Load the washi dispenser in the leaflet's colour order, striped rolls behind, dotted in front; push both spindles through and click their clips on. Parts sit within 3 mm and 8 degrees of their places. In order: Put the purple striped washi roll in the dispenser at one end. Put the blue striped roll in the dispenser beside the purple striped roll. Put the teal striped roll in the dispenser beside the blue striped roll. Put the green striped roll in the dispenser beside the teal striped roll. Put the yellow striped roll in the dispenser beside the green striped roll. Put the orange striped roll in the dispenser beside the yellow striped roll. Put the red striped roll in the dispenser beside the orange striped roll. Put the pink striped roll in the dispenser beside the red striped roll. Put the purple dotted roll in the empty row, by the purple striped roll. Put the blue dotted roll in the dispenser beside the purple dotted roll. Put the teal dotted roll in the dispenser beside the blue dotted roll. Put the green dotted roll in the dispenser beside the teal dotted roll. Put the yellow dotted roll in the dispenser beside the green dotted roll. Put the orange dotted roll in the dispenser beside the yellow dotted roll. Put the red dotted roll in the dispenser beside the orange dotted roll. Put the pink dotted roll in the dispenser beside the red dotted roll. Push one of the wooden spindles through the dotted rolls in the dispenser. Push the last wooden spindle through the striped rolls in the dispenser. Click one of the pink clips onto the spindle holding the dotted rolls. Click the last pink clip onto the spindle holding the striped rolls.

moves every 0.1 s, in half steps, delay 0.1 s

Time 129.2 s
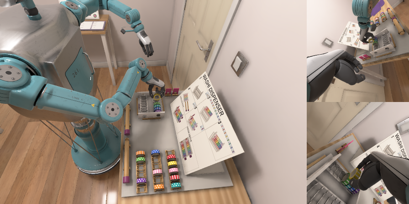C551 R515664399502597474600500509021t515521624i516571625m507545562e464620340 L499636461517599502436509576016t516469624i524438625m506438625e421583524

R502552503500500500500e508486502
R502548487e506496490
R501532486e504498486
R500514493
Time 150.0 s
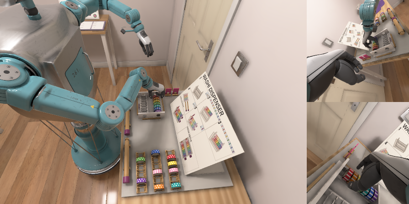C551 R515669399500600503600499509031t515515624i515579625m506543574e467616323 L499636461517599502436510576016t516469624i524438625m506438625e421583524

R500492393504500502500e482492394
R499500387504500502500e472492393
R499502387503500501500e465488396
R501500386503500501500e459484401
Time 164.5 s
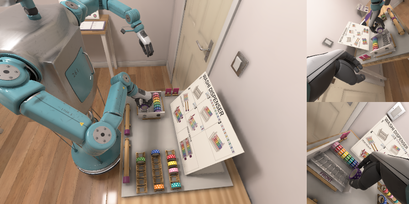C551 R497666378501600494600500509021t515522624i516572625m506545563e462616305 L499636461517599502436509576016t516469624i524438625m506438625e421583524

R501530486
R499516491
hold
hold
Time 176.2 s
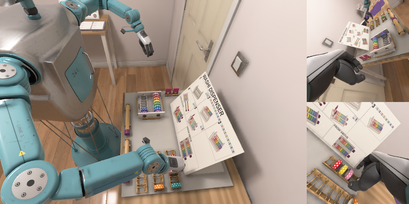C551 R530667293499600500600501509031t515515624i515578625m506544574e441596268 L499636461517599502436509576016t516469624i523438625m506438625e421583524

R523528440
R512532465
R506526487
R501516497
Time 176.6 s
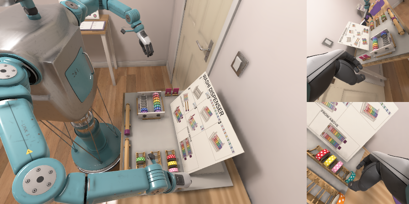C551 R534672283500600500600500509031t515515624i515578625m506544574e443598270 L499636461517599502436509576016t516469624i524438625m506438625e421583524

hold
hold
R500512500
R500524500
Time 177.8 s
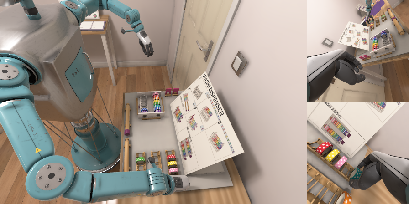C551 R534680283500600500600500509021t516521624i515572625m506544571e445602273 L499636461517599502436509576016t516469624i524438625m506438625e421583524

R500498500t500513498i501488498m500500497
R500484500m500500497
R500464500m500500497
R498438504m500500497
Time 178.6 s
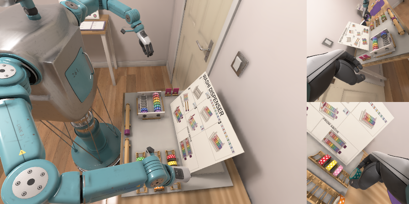C551 R531664290500600498600500508020t515522624i516572625m506544564e441594267 L499636461517599502436509576016t516469624i524438625m506438625e421583524

R464494602493500500500t501512497m500501499
R462500610493500500500
R462500610493500500500
R462500610494500501500e529514525
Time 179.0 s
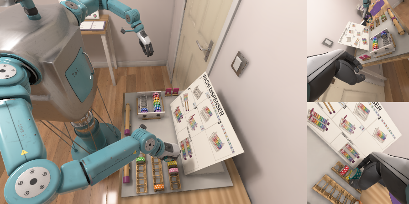C551 R524663312501600492600500508021t515522624i516572625m506545563e443597269 L499636461517599502436509576016t516469624i524438625m506438625e421583524

R462500610494500501500e538514533
R462500610493500500500e542520540
R461500608493500500500e545526550
R461500608493500500500e548526558
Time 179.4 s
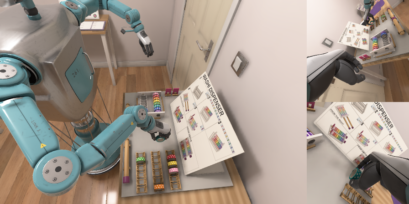C551 R517663332501599488600500508021t515522624i516572625m506545563e450600275 L499636461517599502436509576016t516469624i524438625m506438625e421583524

R461500608493500500500e549526569
R462500610493500500500e548526578
R462500610491498501500e547524588
R461500608491498501500e542524596
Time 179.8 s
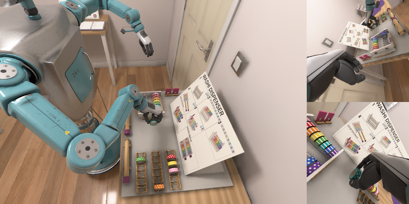C551 R509663355502598483600499508021t515522624i516572625m506545563e460605289 L499636461517599502436509576016t516469624i524438625m506438625e421583524

R461500608493500500500e536524602
R463500607493500500500t502513498i501488498e529520606
R464502602493500500500e522516605
R470506587496500500500
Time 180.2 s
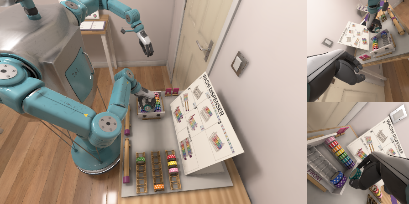C551 R500663380502597476600500508021t516522624i515572625m506545563e469611316 L499636461517599502436509576016t516469624i524438625m506438625e421583524

R476514565496500500500
R488534530
R495552503
R500548488
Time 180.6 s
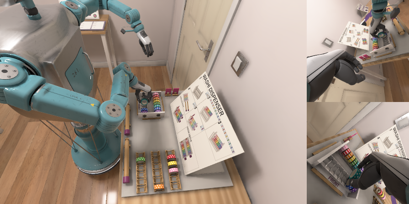C551 R496670388502597474600500508021t516522624i515572625m506545563e468615325 L499636461517599502436509576016t516469624i524438625m506438625e421583524

R501532486
R501514490
hold
R500500500
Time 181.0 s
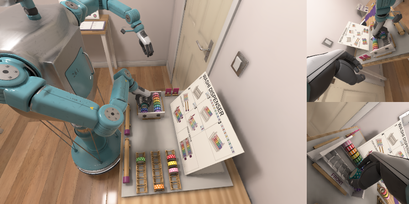C551 R497674386502597474600500508021t516522624i515572625m506545563e466617324 L499636461517599502436509576016t516469624i524438625m506438625e421583524

hold
R500502500
R500510496500498500500
R498518492
R498514497500498500500
R499504505e504496502
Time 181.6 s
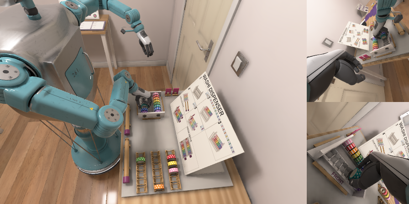C551 R496676385502597474600500509021t516522624i515572625m506545563e466618323 L499636461517599502436509576016t516469624i524438625m506438625e421583524

R500502504507500500500
R502502499514500501500
R500502493523500503500
R501500490527500503500
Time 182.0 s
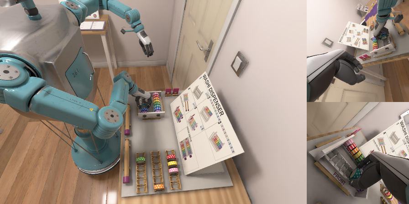C551 R496677386502598481600500510021t516522624i515572625m506545563e465618319 L499636461517599502436509576016t516469624i524438625m506438625e421583524

R501502490527500503500
R501504490522500501500t500509498i501491498
R500506493514500501500t500503500i500497500
R501508497t500499500i500501500
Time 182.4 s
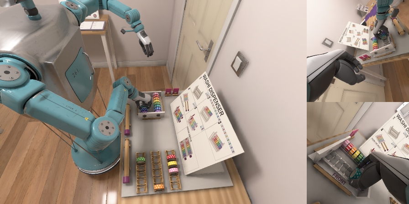C551 R496677385501600497600500510021t516522624i515572625m506545563e463619311 L499636461517599502436510576016t516469624i524438625m506438625e421583524

R500506500t500499500i500501500
Rt500499500i500502500
Rt500498500i500502500
Rt500495500i500505500m500500502
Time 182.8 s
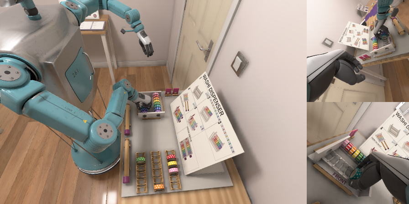C551 R496678385500600500600500510025t516519625i515574626m506545563e462620310 L499636461517599502436509576016t516469624i524438625m506438625e421583524

Rt500494500i500504500m500499505
Rt500497500m500498507
R500498500m500499507
R500484500m500500505
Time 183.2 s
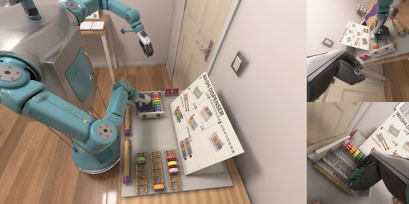C551 R496678385500600500600500510031t515514625i515578626m506543568e462620310 L499636461517599502436509576016t516469624i524438625m506438625e421583524

R499468498m500501504e510482497
R498452489e511474487
R501446474e507472473
R500462444e494474446
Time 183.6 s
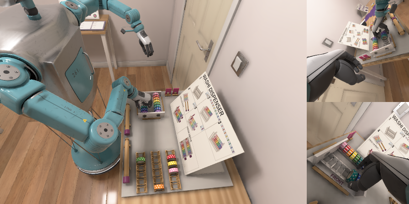C551 R496671383500600500600500510031t515515625i515579626m506544574e463615306 L499636461517599502436510576016t516469624i523438625m506438625e421583524

R499484419e478478423
R498496402e464478410
R499498394e454474406
R499498392e447468408
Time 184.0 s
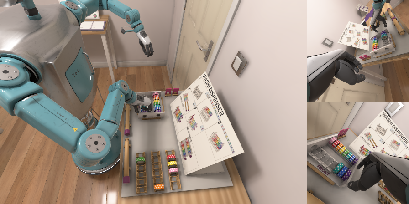C551 R496667369501600500600500510031t515515625i515579626m506544574e459612294 L499636461517599502436510576016t516469624i524438625m506438625e421583524

R498500393498502501500e441466414
R497502391e436464422
R497502391e432462426
R498500393e428460433
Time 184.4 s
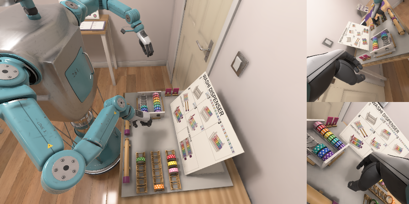C551 R495667343500600499600500509031t515515625i515579626m506544574e443603271 L499636461517599502436510576016t516469624i524438625m506438625e421583524

R498500393e429458442
R499500394
R499504399
R498516418500502500500
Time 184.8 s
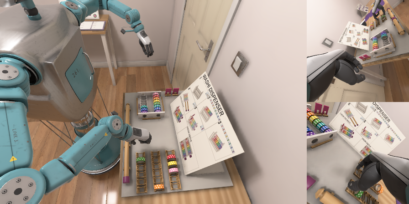C551 R495667320500600499600500509031t515515625i515579626m506544574e428594261 L499636461517599502436510576016t516469624i523438625m506438625e421583524

R498528441
R500532468
R500526488
R499516498
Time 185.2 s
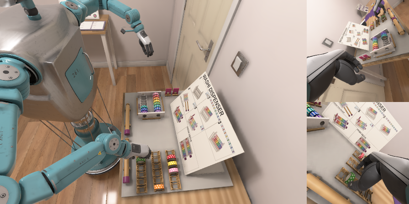C551 R495673309500600499600500508031t515515625i515579626m506544574e424594259 L499636461517599502436509576016t516469624i524438625m506438625e421583524

hold
hold
hold
R501510502
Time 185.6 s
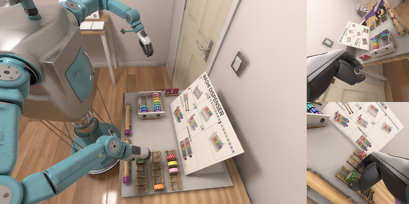C551 R495674309500600499600500508031t515515625i515579626m506544574e425594259 L499636461517599502436509576016t516469624i524438625m506438625e421583524

R501522502
R500528500
R502526499t500503500i500497500
R500518500t500509500i500491500
